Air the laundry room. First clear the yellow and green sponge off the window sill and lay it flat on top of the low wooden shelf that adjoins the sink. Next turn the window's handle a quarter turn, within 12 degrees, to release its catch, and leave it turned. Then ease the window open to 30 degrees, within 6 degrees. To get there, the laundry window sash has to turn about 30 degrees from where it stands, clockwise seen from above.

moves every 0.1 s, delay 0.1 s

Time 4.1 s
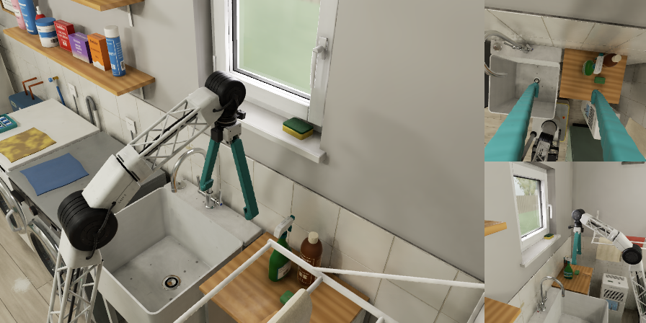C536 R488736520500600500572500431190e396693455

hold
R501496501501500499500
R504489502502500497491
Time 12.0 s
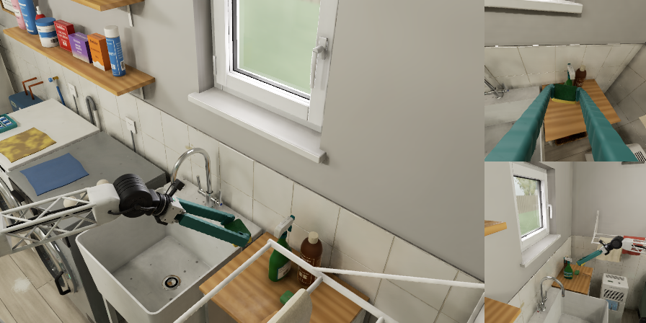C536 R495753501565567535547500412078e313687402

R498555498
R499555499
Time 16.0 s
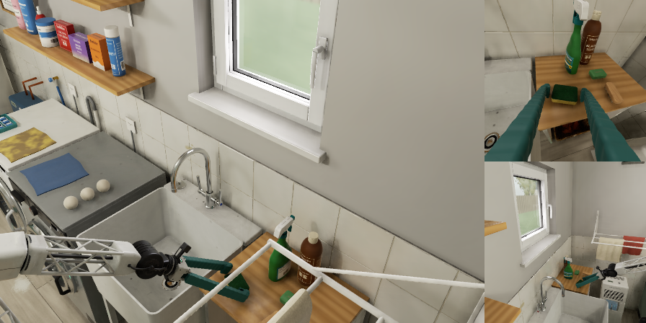C536 R494815500565568533545500411112e326685409

R501463500
R500453500
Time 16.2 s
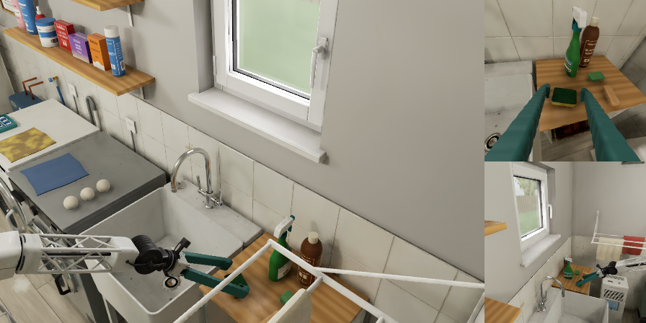C536 R494809500565569533545500411112e323685408

R500448500
R500445500
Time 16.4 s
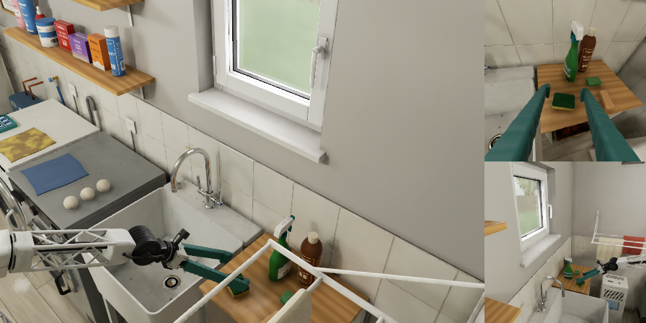C536 R494798500565569533545500411112e320686406

R500444500500500499494
R501445500
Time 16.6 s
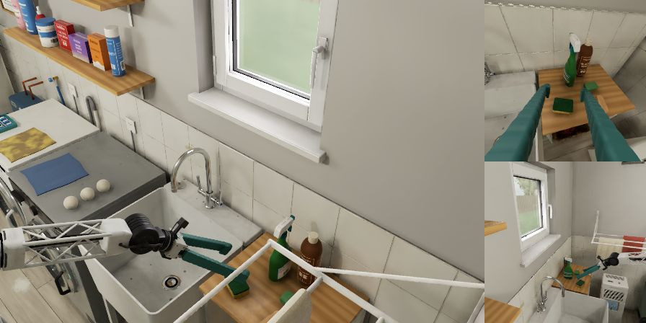C536 R494786500565569533545500411112e316687404

R502445501501500498487
R503444503503499496500
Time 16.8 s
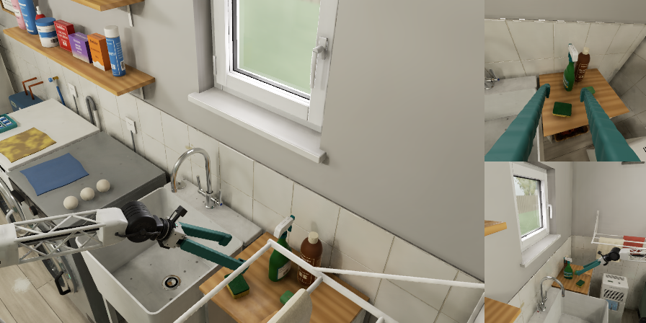C536 R494774500565569533545500411110e314687403

R504445504504498495483
R507446505504497494500
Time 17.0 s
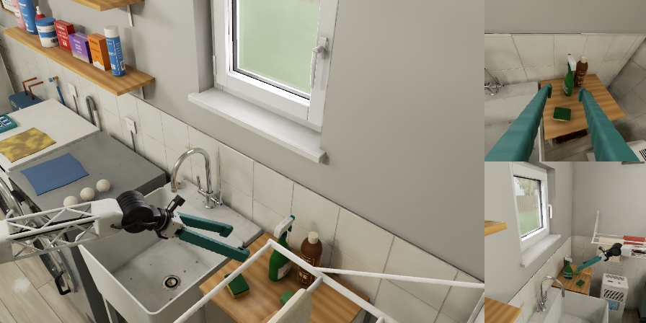C536 R494762501566566535546501411095e312688402

R509446506504497493492
R510445508504498492500
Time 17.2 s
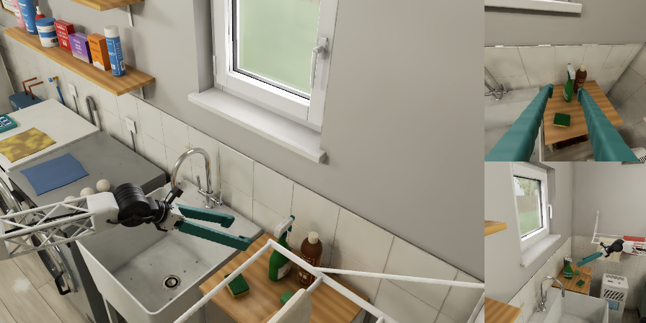C536 R496751502568563538548501412089e311688402

R512446509505498492489
R513447511505497492500
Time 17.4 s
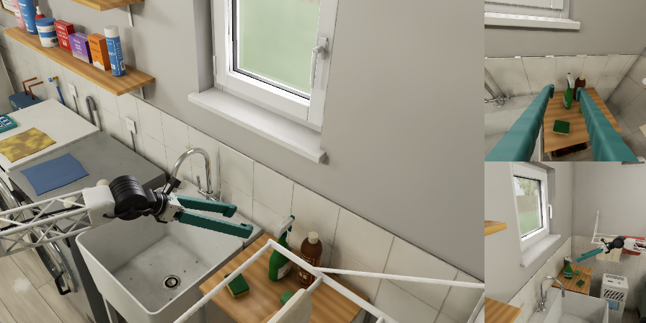C536 R498739504570558541549501413081e310688402

R514447511505497492489
R514447512505497492500
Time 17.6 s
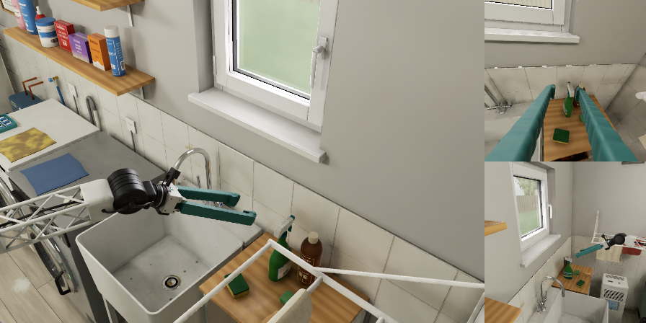C536 R501727506572554544551502414073e310688403

R515447512505497492490
R515448513505497492500
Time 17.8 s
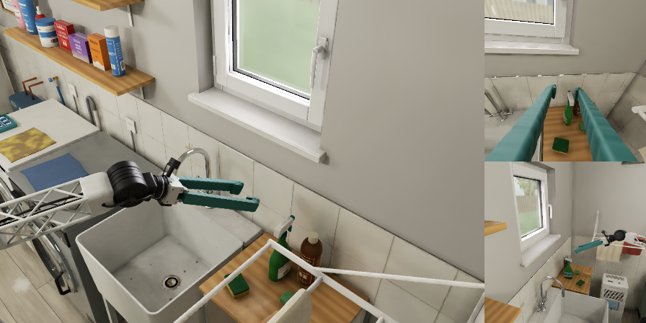C536 R504716509573549547553502415066e312687404

R515448513505497492500
R515448513505497492500
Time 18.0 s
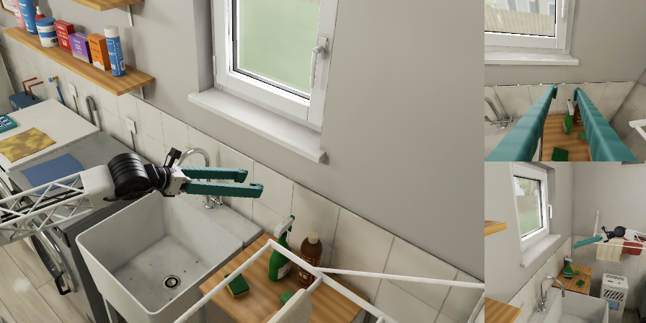C536 R507705511574544550555502417060e314687406

R516448514505497492500
R516448514505497492500
